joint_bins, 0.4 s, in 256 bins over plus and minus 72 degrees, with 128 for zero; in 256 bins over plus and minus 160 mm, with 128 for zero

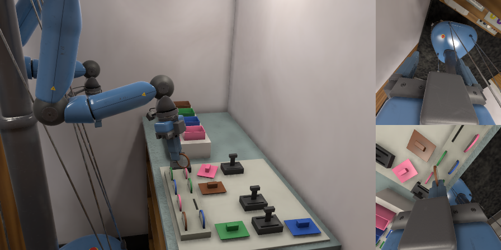R joints 10 -22 127 -12 -95 47, 318 -306 113, 13 -24 -96, -86 -50 1, 3. L joints -4 -45 130 0 -85 4, 165 210 64, 0 0 -100, 0 -100 0, 94. Torso joints 830. Base. Camera -62 -1143 617, 41 82 -40, 90 -44 2

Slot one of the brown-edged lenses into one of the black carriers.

96 121 134 133 133 103 0 129 128 128 128 128 127 255 128 128 128 128
